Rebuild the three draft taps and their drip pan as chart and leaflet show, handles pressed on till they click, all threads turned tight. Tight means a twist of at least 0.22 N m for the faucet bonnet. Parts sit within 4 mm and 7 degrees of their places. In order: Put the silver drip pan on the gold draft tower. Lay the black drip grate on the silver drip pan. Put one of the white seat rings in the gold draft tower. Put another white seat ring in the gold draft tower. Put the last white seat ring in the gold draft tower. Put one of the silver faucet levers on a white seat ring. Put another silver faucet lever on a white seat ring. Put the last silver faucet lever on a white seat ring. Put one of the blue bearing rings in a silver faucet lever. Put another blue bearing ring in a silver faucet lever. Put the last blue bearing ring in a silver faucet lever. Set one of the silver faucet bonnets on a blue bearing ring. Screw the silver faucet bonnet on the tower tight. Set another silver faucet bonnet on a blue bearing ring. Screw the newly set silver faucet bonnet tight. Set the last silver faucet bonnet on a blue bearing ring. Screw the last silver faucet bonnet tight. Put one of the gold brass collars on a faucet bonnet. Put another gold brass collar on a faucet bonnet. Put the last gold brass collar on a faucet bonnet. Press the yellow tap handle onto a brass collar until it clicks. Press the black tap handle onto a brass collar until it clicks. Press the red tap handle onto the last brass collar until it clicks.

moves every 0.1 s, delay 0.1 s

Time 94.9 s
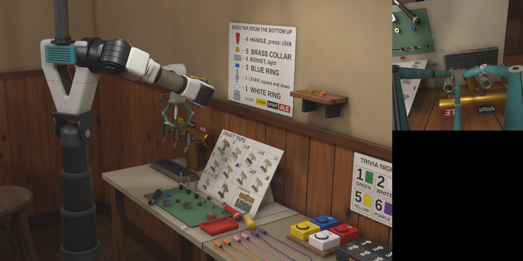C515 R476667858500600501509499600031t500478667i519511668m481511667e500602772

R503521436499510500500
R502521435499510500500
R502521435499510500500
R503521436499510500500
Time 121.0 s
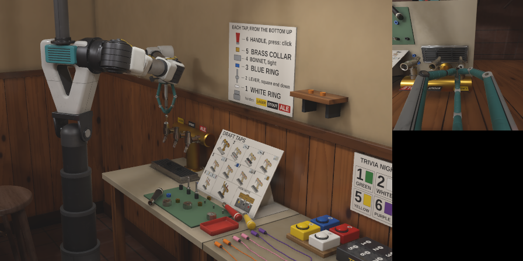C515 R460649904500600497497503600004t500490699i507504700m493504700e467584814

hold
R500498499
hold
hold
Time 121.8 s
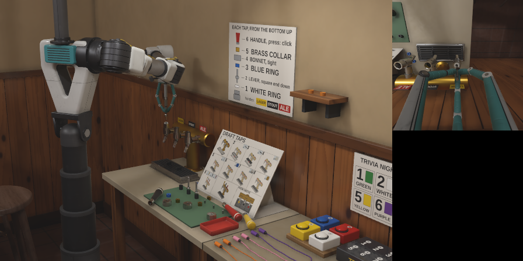C515 R460650905499600504496496600003t500491699i506504700m493504700e473587810

R501505487515500505500
hold
R497499499
hold
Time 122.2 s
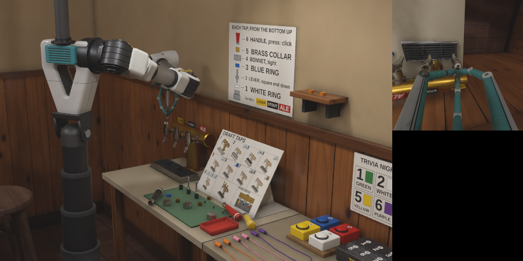C515 R462652901493597524497476597003t500491699i506504700m494504699e485597796

hold
hold
hold
R499501500
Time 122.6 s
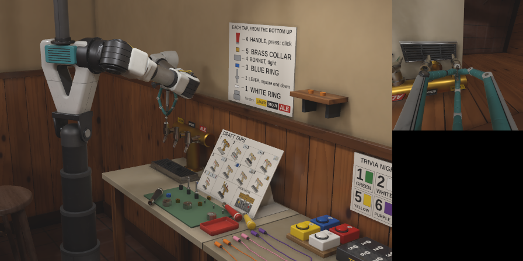C515 R461652901493597524497476597003t500491699i506504700m494504699e485597796

R498504501
R498506501
R498506501
R498506501
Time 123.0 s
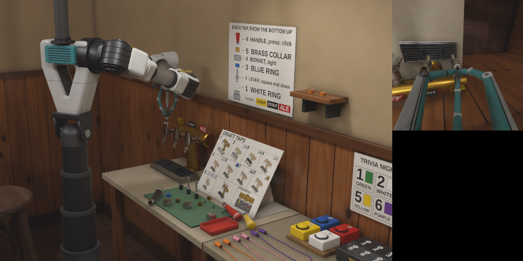C515 R461653902493597523497476597003t500491699i506504700m494504699e485598796

R498506501
R498504501
hold
hold
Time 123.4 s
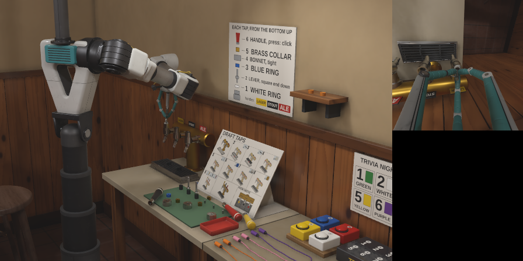C515 R461656902493597523497476597003t500491699i506504700m494504699e484599796

hold
R498498502496500499500
R497498505492500498500
R496497507489500497500i489493496m512494496
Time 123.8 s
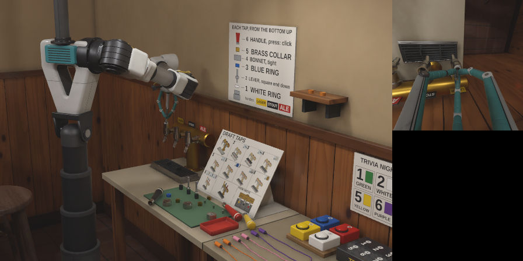C515 R461656903493597521497478598003t500491699i506504700m494504699e483598797

R495498507488500496500
R495497506487500496500
R496497506488500496500
R496497506488500496500
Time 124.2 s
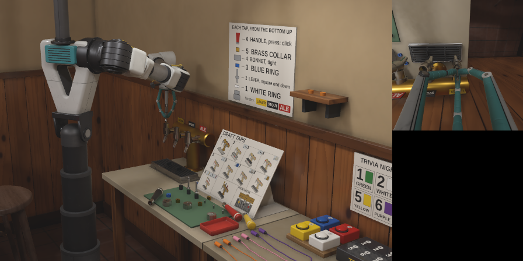C515 R460656904497600507497493600003t500491699i506504700m494504700e475592807

R497498506488500495500
R496498505489500496500
R496500505490500496500
R497499503493500497500
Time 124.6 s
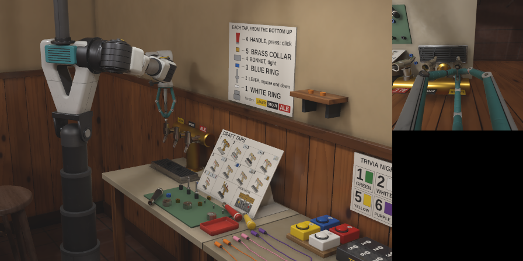C515 R460656906501600493496507600003t500491699i506504700m494504700e460584817

R497499500498499498500e479487511
R499498496504500500500e525507490
R502498493508500501500
R504499490508500502500
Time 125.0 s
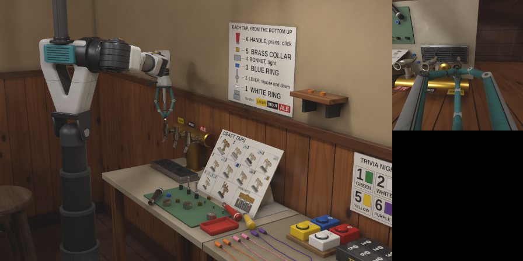C515 R459656907503600491496509600003t500491699i506504700m494504700e452580821

R502498493506500502500
hold
hold
Rt500507498i488493495m511493495
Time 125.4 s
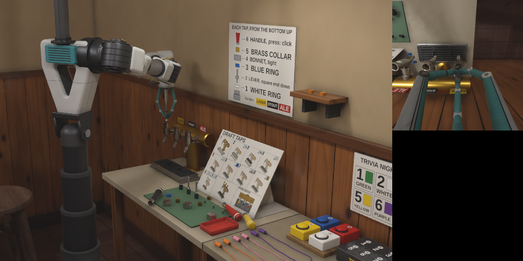C515 R461656905501600498496502600003t500491699i506504700m494504700e465585815

hold
hold
hold
R498502499
R498506499
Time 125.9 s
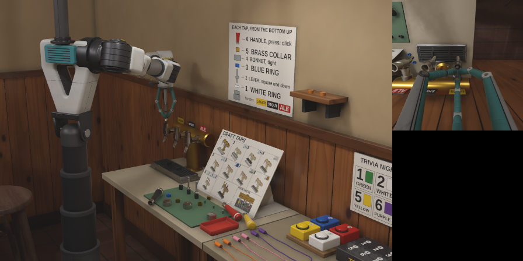C515 R460656905501600497496503600003t500490699i506503700m494503700e465585815

R498509498
R498509498
R499506498
R499503499
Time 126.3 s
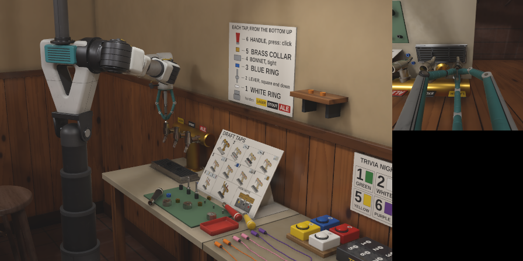C515 R460659905501600497496503600003t500490699i506503700m494503700e465587815

hold
hold
hold
R499501498500493500500
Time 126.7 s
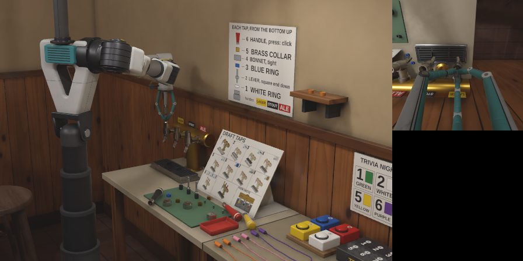C515 R460659905501600498496502600003t500490699i506503700m494503700e464587815

R499501498500486500500
R499501498500481500500
R499501499500482500500
R499501499500493500500
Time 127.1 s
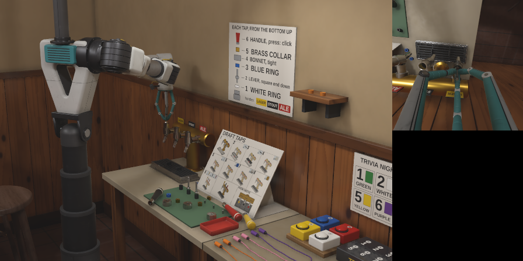C515 R460659905501600498484502599003t500490699i506504700m493503700e465587814

R499501499500506500500
R498501499500516500500
R498501498500520500500i490492495m512495495
R498501498500521500500
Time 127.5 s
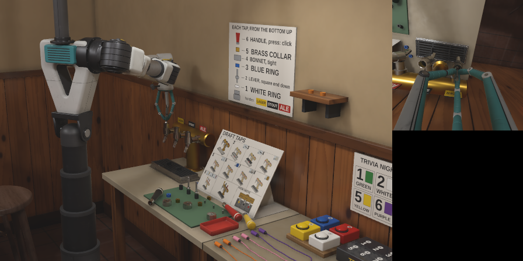C515 R460659905501600498484502599003t500490699i505504700m493503700e465587814

R499501499500521500500
R499501499500521500500
R499501499500519500500
R499501498500507500500
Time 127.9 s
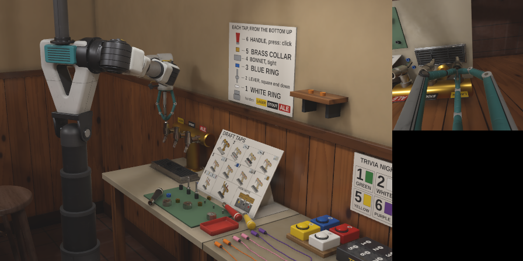C515 R460659905500600498508502600003t500490699i507503700m495504699e464588814

R499501498500494500500i488494495m510493496
R499501498499484500500e499494502
R499501498499482500500
R499501499500486500500
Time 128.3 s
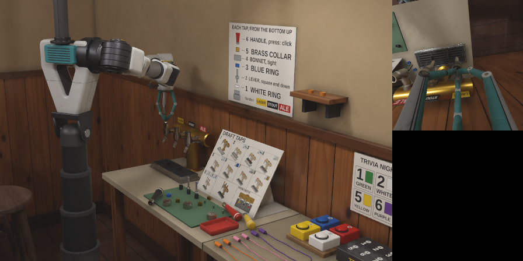C515 R460659905500600498508502600003t500490699i507503700m495504699e464588814

hold
hold
hold
hold
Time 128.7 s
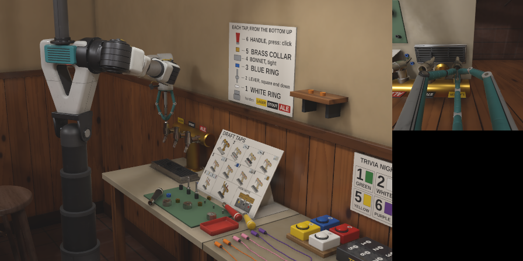C515 R460659905500600498496502600003t500490699i506503700m494503699e465587814

R499498498
R499496498
R500495499
R499496500i488494495m510492495
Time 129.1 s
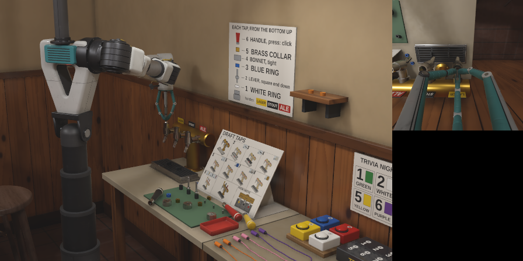C515 R460659905500600498496502600003t500490699i506503700m494503699e465587814

R499500500
R498503499
hold
R499501499
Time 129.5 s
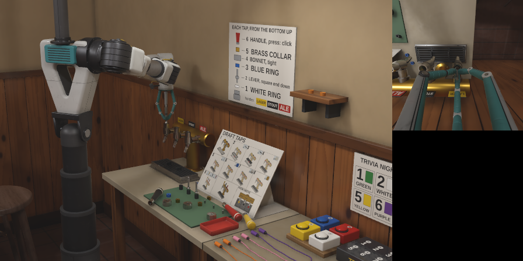C515 R460659906500600498496502600003t500490699i506503700m494503699e465587814

R499500499
hold
hold
hold
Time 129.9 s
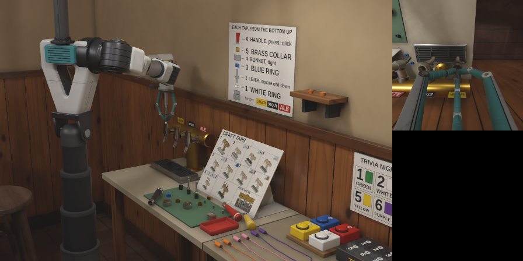C515 R460660906500600498496502600003t500490699i506503700m494503699e465587814

R498500498
R498502498
Ri489493495m511494495
R499501499
hold
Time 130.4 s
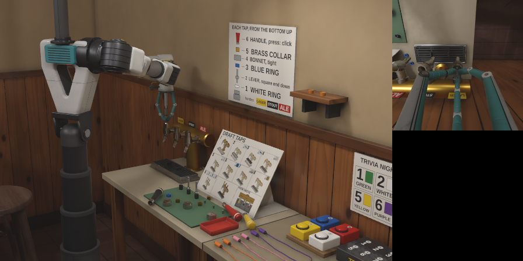C515 R460661905500600498496502600003t500490699i506503700m494503699e465588814

hold
hold
R498501499t500511496i486492493m514491493
R498503499t500519492i475486487m524486487
Rt500526488i467481481m533481481
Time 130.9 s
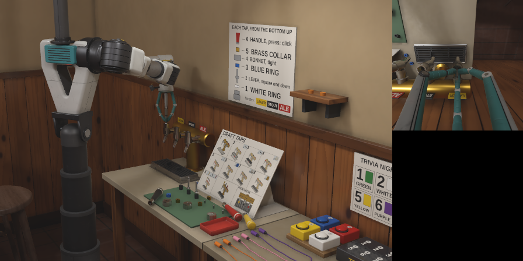C515 R460661905500600498496502600003t500490699i506503699m494503699e464588814

Rt500520492i475485487m525485487
Rt500506498i492494496m508494496
Rt500498501i502499500m498499500
Rt500498500i502500500m498500500
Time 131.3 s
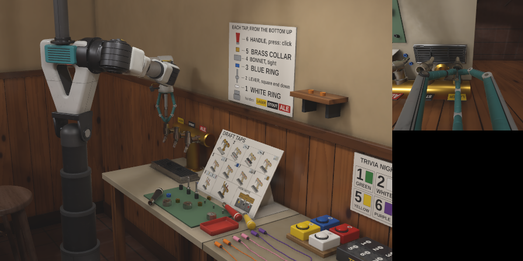C515 R460662906500600498496502600002t500491699i505504699m495504699e464588814

Rt500498500i502500500m498501500
Rt500498500i502501500m498501500
Rt500494500i506503500m494503500
Ri506503500m494504500
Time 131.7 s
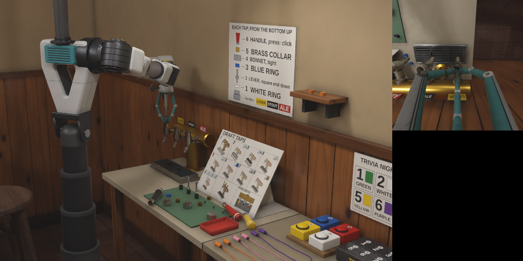C515 R460662905500600498496502600008t500487699i508505699m492504699e464588814

Rt500497500
Rt500501500i502501500
R499496499
R499480499
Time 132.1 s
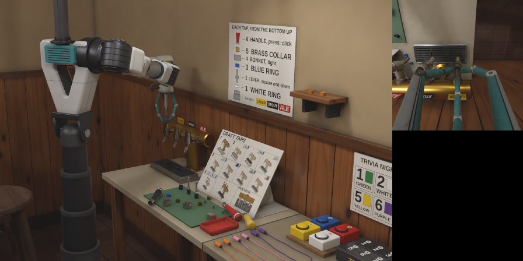C515 R460662905500600498496502600019t500483699i514508700m486508699e464588814

R499465496t500497500i503502500m497502500
R499469480
R500486461
R502506445e549525458
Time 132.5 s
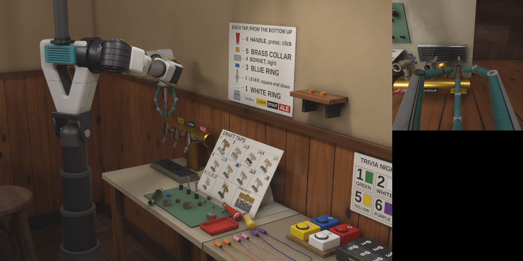C515 R460654902500600498496502600025t500481699i516509700m483510699e468586813

R502518438
R502525435
R501527434
R501527435
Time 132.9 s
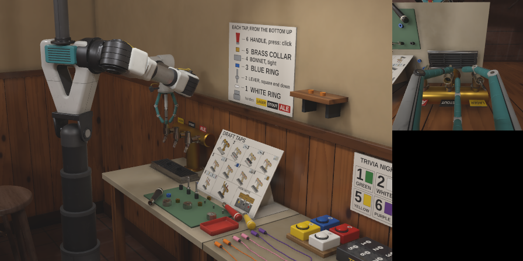C515 R461660882500600499496501600026t500481699i517510700m483510699e485596797

R501527435500500500500
R504527436
R507528437e526512443
R513527438
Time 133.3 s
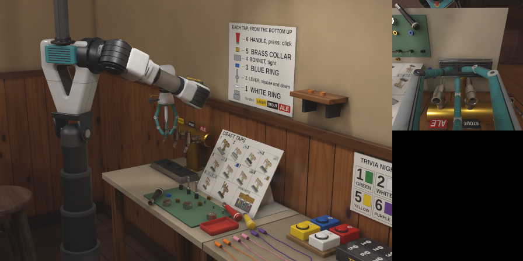C515 R463669860500600500496500600026t500481699i517510700m483510699e495605778

R517528439
R522528440
R525527442
R528526443500500500500
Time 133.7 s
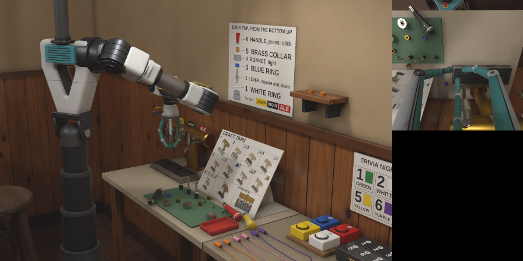C515 R469679839500600499496501600026t500481699i517510700m483510699e503607757

R529526443
R529527443
R529527444
R529527444
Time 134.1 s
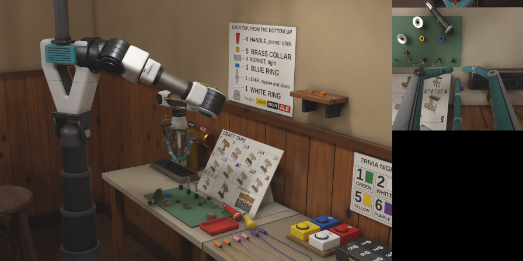C515 R480689819500600499496501600026t500481699i517510700m483510699e509604736

R528525447
R519517462
R509508480501500500500
hold
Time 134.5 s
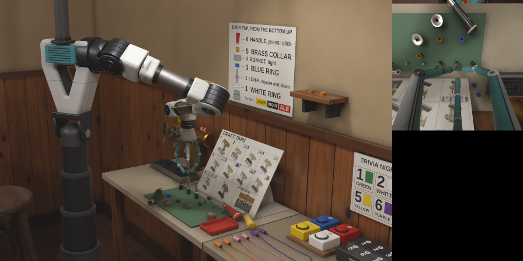C515 R488697803500600500496500600026t500481699i517510700m483510699e511598720

hold
hold
hold
R498512500
R498525501
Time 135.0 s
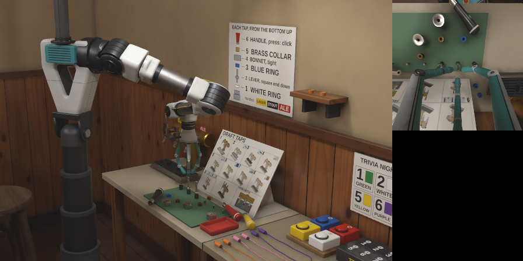C515 R489697802500600500496500600026t500481699i517510700m483510699e511597718

R498533500
R499531500
R499521499
hold
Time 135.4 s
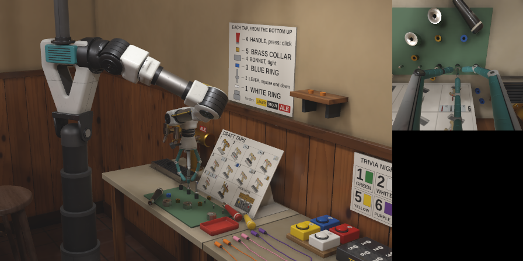C515 R488707803500600500496500600026t500481699i517510700m483510699e509602720

R498502499500500500500
Rt500502500i497499500m502499500
Rt500504500i495497500m504498500
hold
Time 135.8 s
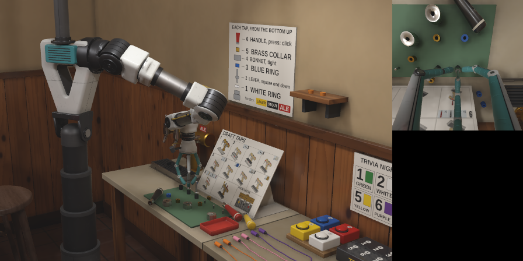C515 R488710803500600500496500600025t500481699i516510700m483510699e509603720

Rt500504500i496497500m504498500
Rt500504500i496497500m504498500
Rt500504500i496497500m504498500
Rt500504500i495498500m504498500
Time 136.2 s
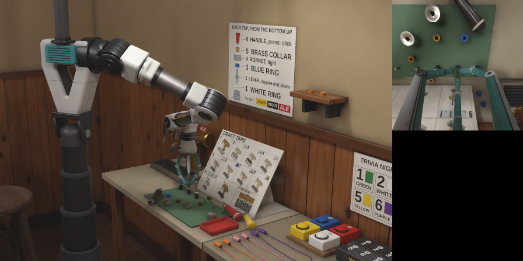C515 R488710803500600500496500600013t500487699i511506700m488507699e509603720

Rt500504500i495498500m504497500
Rt500504500i495498500m504497500
Rt500504500i500500499m499500500
Rt500502499i495497498m504498498
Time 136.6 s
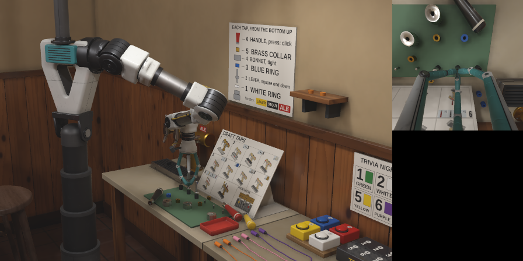C515 R488710803500600500496500600005t500491699i507504700m491505700e509603720

Rt500503499i493496497m507496497
Ri492496497m508495497
Ri493497498m507496498
Rt500504499
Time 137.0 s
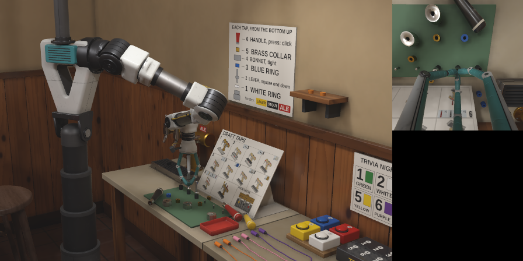C515 R488710803500600500496500600004t500491699i506503700m491505699e509603720

Ri494498498
hold
hold
R498480503e506489500
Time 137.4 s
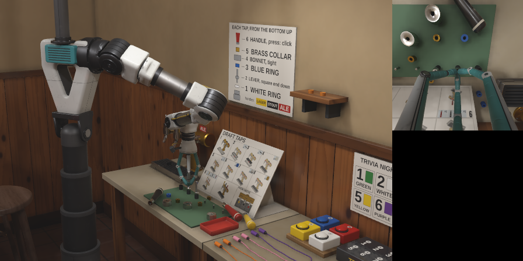C515 R488710803500600500496500600004t500492699i506503700m491505700e509603720

R497461508
R495449523
R492449537
R489451548
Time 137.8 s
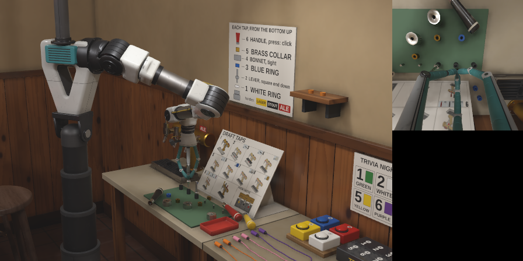C515 R488700805500600500496500600004t500492699i506503700m491505700e511599721

R488452552
R488453552500500499500
R488453552
R489453552
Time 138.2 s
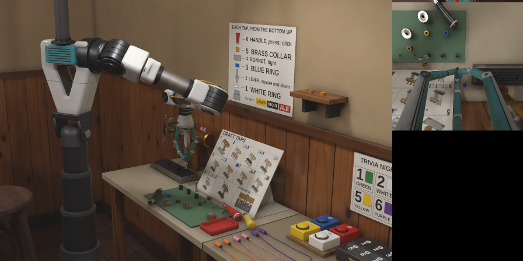C515 R485684823500600500496500600004t500492699i506503700m491505700e510601735

R489453552
R489452552499500499500
R488453552e490488554
R487454553500500499500
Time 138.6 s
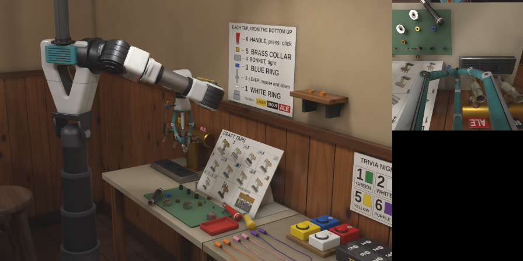C515 R482668841501600500496500600004t500492699i506503700m491505700e508600753

R487457555
R487463558501500499500i493499498
R487470561
R486481564
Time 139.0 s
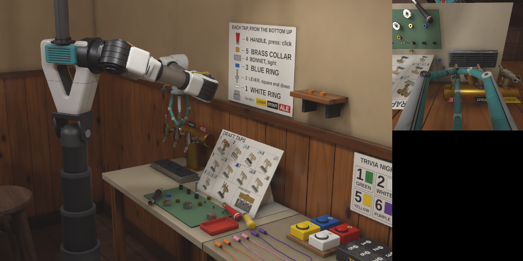C515 R478654860501600500496500600004t500492699i506503700m491505700e502596773

R486490563
R489496544
R494497523501500499500
Ri494497498m508498498
